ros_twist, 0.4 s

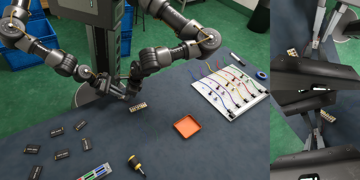R 330 298 807, -22 79 -57, 96 27 0, 14. L 325 334 797, 6 -25 -97, -97 -26 0, 19. Camera 845 503 1502, -63 -15 -76, -32 94 8

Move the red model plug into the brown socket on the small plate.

right_twist: {linear: {x: 0.009, y: -0.033, z: 0.010}, angular: {x: 0.00, y: 0.00, z: 0.00}}
right_gripper: {position: 0.014}
left_twist: {linear: {x: 0.000, y: 0.000, z: 0.000}, angular: {x: 0.00, y: 0.00, z: 0.00}}
left_gripper: {position: 0.000}
